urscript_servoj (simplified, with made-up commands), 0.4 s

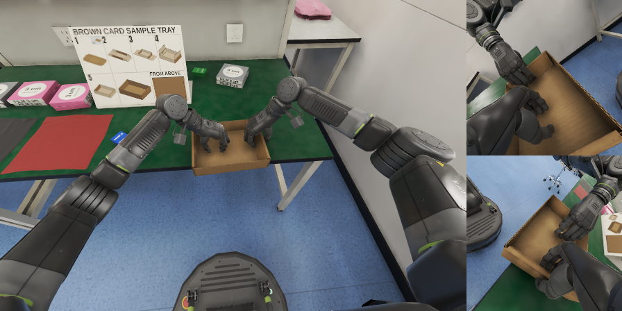R joints 79 35 -73 76 96 -75 -58, 549 -155 26, 2 -16 -99, -6 98 -17, 21, tips 16 30 124, 21 66 125, 4 67 125, -13 64 121, -28 64 109. L joints 62 16 -48 76 74 -78 -46, 541 11 18, 0 -1 -100, -5 100 -1, 30, tips 15 -25 125, 21 -70 125, 4 -69 125, -12 -70 121, -28 -72 109. Torso joints 188. Base. Head -6 46. Camera 146 -8 530, 57 -7 -82, -10 -99 2
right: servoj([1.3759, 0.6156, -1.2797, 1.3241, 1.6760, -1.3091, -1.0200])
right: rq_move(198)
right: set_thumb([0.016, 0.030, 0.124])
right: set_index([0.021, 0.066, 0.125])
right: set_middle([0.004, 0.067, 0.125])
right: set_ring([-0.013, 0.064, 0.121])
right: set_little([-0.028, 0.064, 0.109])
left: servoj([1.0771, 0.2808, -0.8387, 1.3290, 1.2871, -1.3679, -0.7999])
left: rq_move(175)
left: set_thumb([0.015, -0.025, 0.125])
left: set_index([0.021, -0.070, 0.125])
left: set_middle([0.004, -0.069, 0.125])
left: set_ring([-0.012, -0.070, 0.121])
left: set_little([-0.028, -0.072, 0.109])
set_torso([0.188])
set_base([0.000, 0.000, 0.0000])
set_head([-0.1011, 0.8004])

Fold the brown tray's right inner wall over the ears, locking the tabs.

right: servoj([1.3430, 0.6432, -1.2357, 1.3115, 1.7356, -1.2940, -1.0767])
right: rq_move(244)
right: set_thumb([0.018, 0.051, 0.116])
right: set_index([0.020, 0.053, 0.121])
right: set_middle([0.004, 0.058, 0.122])
right: set_ring([-0.012, 0.061, 0.121])
right: set_little([-0.027, 0.063, 0.109])
left: servoj([1.0541, 0.2819, -0.8381, 1.3161, 1.2906, -1.3476, -0.8268])
left: rq_move(176)
left: set_thumb([0.013, -0.025, 0.125])
left: set_index([0.021, -0.069, 0.126])
left: set_middle([0.004, -0.070, 0.126])
left: set_little([-0.027, -0.072, 0.109])
set_torso([0.187])
set_base([0.000, 0.000, -0.0002])
set_head([-0.1035, 0.8004])
